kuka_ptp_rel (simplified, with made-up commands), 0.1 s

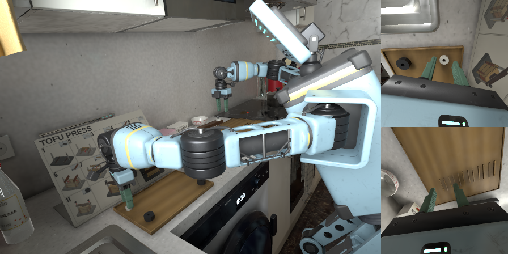R joints 139 44 -107 81 -74 91 -37, 574 -311 148, 1 0 -100, -95 31 -1, 42. L joints 118 50 -94 59 93 -88 72, 606 470 38, 0 -1 -100, 89 -46 1, 39. Torso joints 414. Base. Camera 70 908 459, 49 -82 -29, -87 -48 -11

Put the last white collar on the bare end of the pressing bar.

L: PTP_REL {A1 -0.56, A2 0.08, A3 0.05, A4 0.06, A5 -0.08, A6 0.47, A7 0.01}
L: GRIP(0.0)
